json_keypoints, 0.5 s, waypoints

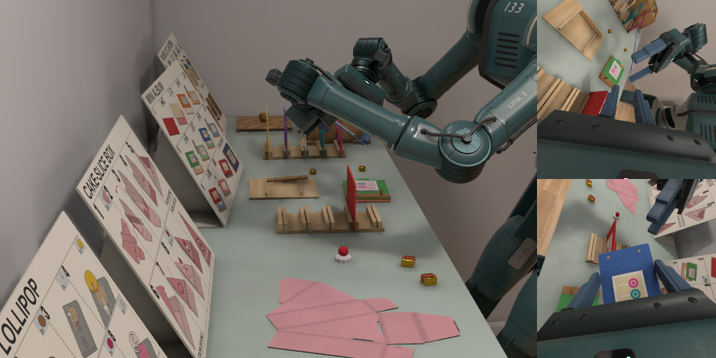R 434 -3 171, 33 73 -60, 77 15 62, 93. L 476 96 205, -35 -78 -51, -71 -13 69, 26. Base. Camera 644 1780 597, -3 -96 -29, -100 3 -2
{"right": {"points": [394.0, -90.0, 243.1, 390.4, -11.4, 136.3, 477.8, 6.1, 206.2]}, "left": {"points": [518.0, 190.3, 266.6, 459.7, 93.1, 221.0, 492.3, 99.3, 189.2]}, "base": [0.0, 0.0, 0.000]}

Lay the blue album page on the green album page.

{"right": {"points": [381.5, -139.9, 182.7, 341.3, -61.6, 84.4, 449.7, -60.1, 102.7]}, "left": {"points": [459.9, 281.4, 244.6, 425.4, 194.7, 165.7, 470.6, 196.4, 157.5]}, "base": [-0.2, -0.1, 0.000]}
